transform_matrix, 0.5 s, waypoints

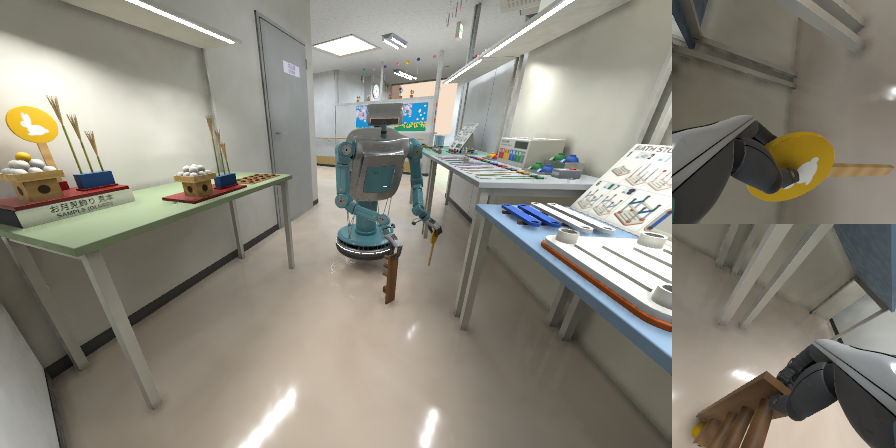R 532 -47 335, 2 -6 -100, 97 26 0, 7, tips 14 32 124, 21 53 125, 4 55 125. L 339 381 337, -22 43 -88, -87 -49 -2, 4, tips 15 -35 124, 21 -53 126, 4 -54 125. Base. Camera 1636 -724 1036, -89 26 -37, 29 96 -1
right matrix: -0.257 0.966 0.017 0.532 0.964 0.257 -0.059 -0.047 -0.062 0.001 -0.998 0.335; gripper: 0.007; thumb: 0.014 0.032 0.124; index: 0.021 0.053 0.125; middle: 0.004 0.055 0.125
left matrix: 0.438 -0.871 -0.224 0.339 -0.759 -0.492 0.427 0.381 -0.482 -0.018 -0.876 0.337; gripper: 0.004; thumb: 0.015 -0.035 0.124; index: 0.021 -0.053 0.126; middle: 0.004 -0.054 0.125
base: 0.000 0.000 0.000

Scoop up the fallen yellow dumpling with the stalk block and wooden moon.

right matrix: -0.257 0.966 0.016 0.532 0.964 0.257 -0.060 -0.047 -0.062 0.000 -0.998 0.336; gripper: 0.000; thumb: 0.016 0.051 0.118; index: 0.020 0.042 0.120; middle: 0.004 0.050 0.123
left matrix: 0.438 -0.871 -0.224 0.338 -0.759 -0.492 0.427 0.381 -0.482 -0.018 -0.876 0.337; gripper: 0.000; thumb: 0.015 -0.050 0.119; index: 0.020 -0.043 0.122; middle: 0.004 -0.049 0.123
base: -0.020 -0.007 0.000
